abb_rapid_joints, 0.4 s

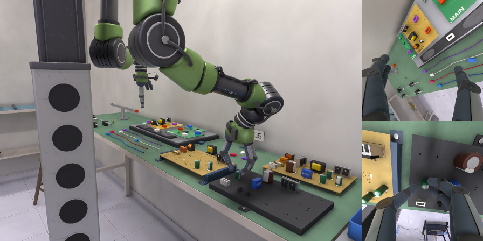R joints 4 -9 83 35 -95 58, 349 -175 52, 0 0 -100, 41 -91 0, 19, tips 0 -18 145, 12 18 146, -12 18 146. L joints 52 -15 118 0 -110 1, 295 491 222, 33 43 -84, -52 -66 -55, 126, tips 0 75 145, 12 -74 147, -12 -74 147. Torso joints 839. Base. Camera -141 -709 342, 47 86 -19, 88 -47 1
T_ROB_R: MoveAbsJ [3.8,-9.0,83.3,34.9,-94.9,58.3], vmax, fine, tool0;
T_ROB_R: g_MoveTo 19.5;
T_ROB_R: Set_thumb [0.0,-18.2,144.7];
T_ROB_R: Set_index [11.5,18.5,146.0];
T_ROB_R: Set_middle [-11.5,18.4,146.0];
T_ROB_L: MoveAbsJ [51.5,-14.9,117.9,0.0,-109.8,0.6], vmax, fine, tool0;
T_ROB_L: g_MoveTo 126.1;
T_ROB_L: Set_thumb [0.0,75.2,145.4];
T_ROB_L: Set_index [11.5,-74.1,146.5];
T_ROB_L: Set_middle [-11.5,-74.1,146.5];
Set_torso [838.6];
Set_base [0.0,0.0,0.0];

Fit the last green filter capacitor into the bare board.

T_ROB_R: MoveAbsJ [3.8,-8.5,81.3,34.8,-93.8,57.4], vmax, fine, tool0;
T_ROB_R: g_MoveTo 23.7;
T_ROB_R: Set_thumb [0.0,-21.1,145.6];
T_ROB_R: Set_index [11.5,19.3,147.1];
T_ROB_R: Set_middle [-11.5,19.9,147.0];
Set_base [0.1,0.2,0.0];
